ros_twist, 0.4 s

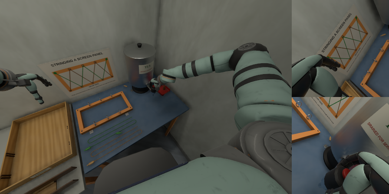R 531 -229 153, -1 -1 -100, 95 32 -1, 49, tips 13 9 105, 20 70 105, 6 70 105. L 468 291 357, 0 0 -100, -100 0 0, 81, tips 13 10 103, 18 -89 104, 3 -90 105. Head -17 49. Camera 93 -24 667, 59 -20 -79, -30 -95 2

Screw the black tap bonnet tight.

right_twist: {linear: {x: 0.002, y: 0.000, z: 0.001}, angular: {x: 0.02, y: -0.01, z: 0.52}}
right_gripper: {position: 0.049}
right_thumb: {thumb_x: 0.000, thumb_y: 0.000, thumb_z: 0.000}
right_index: {index_x: 0.000, index_y: 0.000, index_z: 0.000}
right_middle: {middle_x: 0.000, middle_y: 0.000, middle_z: 0.000}
left_twist: {linear: {x: 0.001, y: 0.000, z: -0.001}, angular: {x: 0.00, y: 0.00, z: 0.00}}
left_gripper: {position: 0.081}
left_thumb: {thumb_x: 0.000, thumb_y: 0.000, thumb_z: 0.000}
left_index: {index_x: 0.000, index_y: 0.000, index_z: 0.000}
left_middle: {middle_x: 0.000, middle_y: 0.000, middle_z: 0.000}
head: {pan: 0.00, tilt: 0.00}
